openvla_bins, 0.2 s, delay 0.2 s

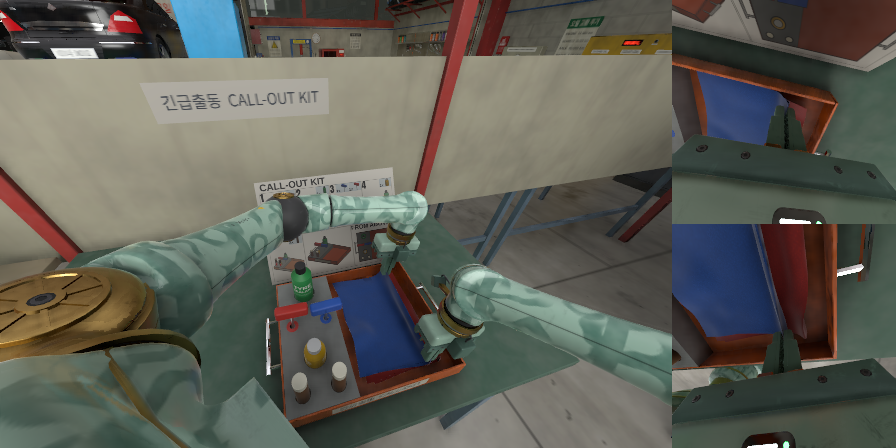R 198 275 476, -15 81 57, 96 -3 29, 3. L 144 132 648, -14 81 57, 96 -2 27, 3. Base. Head 40 38. Camera 559, 0 -79 -62

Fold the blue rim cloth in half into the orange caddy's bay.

129 130 130 128 128 129 10 130 130 131 128 127 129 10 128 128 128 128 128
